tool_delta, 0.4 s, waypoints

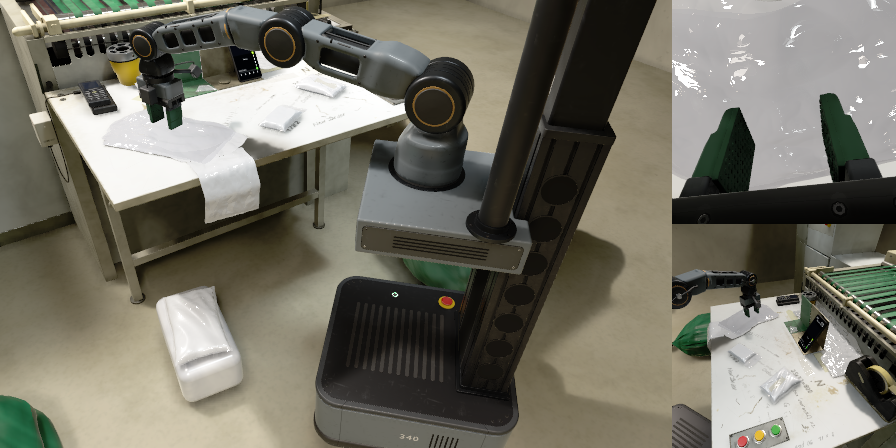R -388 601 1137, 0 100 -1, 86 0 -51, 50. Camera 1376, 3 62 78, 100 -4 0

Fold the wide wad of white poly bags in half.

R501500519
